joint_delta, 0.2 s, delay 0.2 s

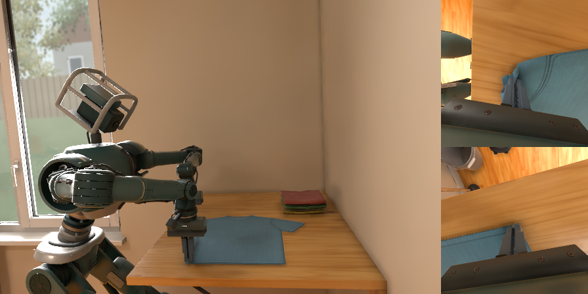R joints 102 48 -111 117 -88 76 -23, 399 -189 18, 0 0 -100, -100 1 0, 4. L joints 86 45 -94 131 83 -87 -3, 323 138 17, 1 0 -100, 100 1 1, 4. Torso joints 265. Base. Camera 662 -1118 451, -15 98 -11, 99 15 -6

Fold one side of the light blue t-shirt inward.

R503521499559487503539502 L495504499553493494549501 B500500500
